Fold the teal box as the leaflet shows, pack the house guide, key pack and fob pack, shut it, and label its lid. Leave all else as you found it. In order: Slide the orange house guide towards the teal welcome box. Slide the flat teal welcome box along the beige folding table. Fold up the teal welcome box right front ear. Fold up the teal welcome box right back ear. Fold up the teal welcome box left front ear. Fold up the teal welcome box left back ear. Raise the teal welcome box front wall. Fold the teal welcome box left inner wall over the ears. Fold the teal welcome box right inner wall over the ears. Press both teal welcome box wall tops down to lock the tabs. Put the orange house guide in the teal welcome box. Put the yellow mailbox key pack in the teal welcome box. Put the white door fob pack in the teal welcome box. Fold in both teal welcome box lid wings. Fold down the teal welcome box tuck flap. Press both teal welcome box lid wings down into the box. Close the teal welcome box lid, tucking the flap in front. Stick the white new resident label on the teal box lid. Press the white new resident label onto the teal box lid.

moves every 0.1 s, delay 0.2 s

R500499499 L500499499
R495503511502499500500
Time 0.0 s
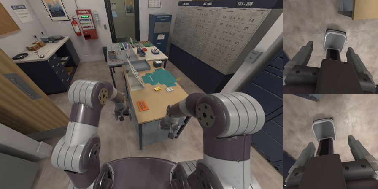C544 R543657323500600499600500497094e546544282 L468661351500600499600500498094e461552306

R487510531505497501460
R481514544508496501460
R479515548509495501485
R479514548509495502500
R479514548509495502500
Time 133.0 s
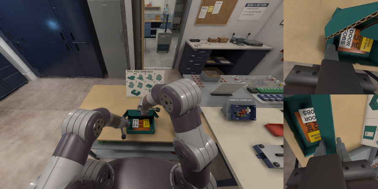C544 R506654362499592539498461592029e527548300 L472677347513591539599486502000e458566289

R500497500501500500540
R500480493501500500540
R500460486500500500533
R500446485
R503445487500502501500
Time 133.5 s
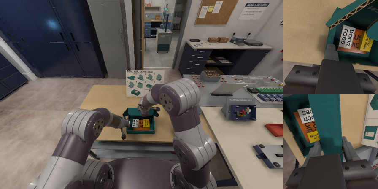C544 R507652362499592539499461592069e528547298 L472677347513591539599485502000e458566288

R516462495497514506500
R531480502493527511500 L499502497
R539490507491534514500 L499490497
R540491507492535515500 L498476498
R540491506492536514500 L489465496497500499500
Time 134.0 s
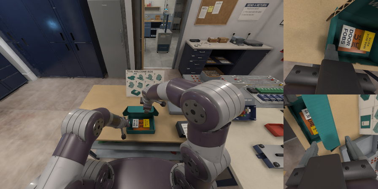C544 R513631358499593536520465592076e537538285 L472677347513591539599486502000e458566289

R541491504492536514500e507500503 L479462492495499498500e490455509
R540492505492535514500e508500503 L472462491495499498500e487455508
R536495506492535514500e509501504 L474464495495499498500e487462503
R517508511492535514500e508507518 L487468510494499497500e493475507
R496521516492536514460e501512529 L500473527494499498500e498490512
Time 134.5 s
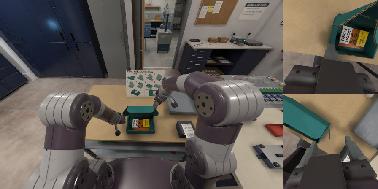C544 R534627360492597524578491562076e545538286 L464661344515593534599483503000e454547290

R485530519492535514460e498514534 L505476537494499498500
R484529518493533513460 L506474539494499498500
R489518511496521508460 L507473538494499498500
R496506502499508503465 L507475534495499498500
L504484520
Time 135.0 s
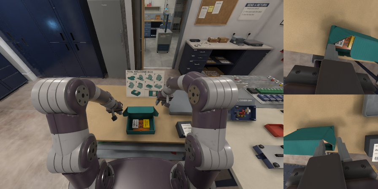C544 R534638368481596518598519502035e547545299 L463647358518595524598479507000e453542295

L502493506
R499499499 L500498500
hold
hold
hold
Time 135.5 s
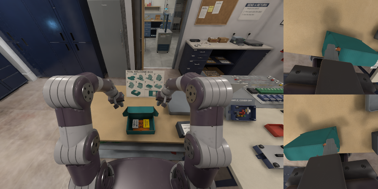C544 R533640369480596519597522494000e547546301 L465640367520596519597478509000e454544300

hold
R500499498
hold
hold
R500499499
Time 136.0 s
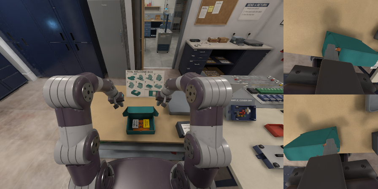C544 R533640369480596519597522495000e547546300 L465640367520596520597478509000e454544300

hold
R501511497 L502512498500501500500
R502532494500502500500 L504533498500502500500
R498537494 L508537498499502500500
R489521496 L514521499
R485504496500500500500 L517505498
R486499494 L515499494
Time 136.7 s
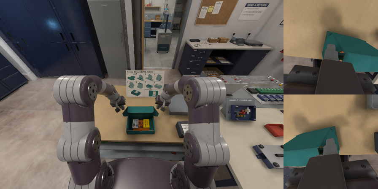C544 R533650368480596519597522493000e546549305 L467650367520596518597478507000e454547306

R489501489499500501500 L511501489500500499500
R495505481498500501500 L505506481498501499500
R497512473496499501500 L503512474496501499500
R497519469495499501500 L503519469495501499500
R497527469495499500500 L504527469495502499500
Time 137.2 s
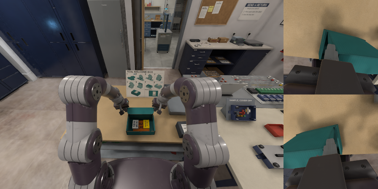C544 R528653363480596518597521492000e544548303 L472653363520596518597479506000e457547305

R497533472494499500500 L504533472494502499500
R496536477494499501500 L504537477494501499500
R497537482495499501500 L504538482495501499500
R497534486497499501500 L504535486
R497528491 L503528491
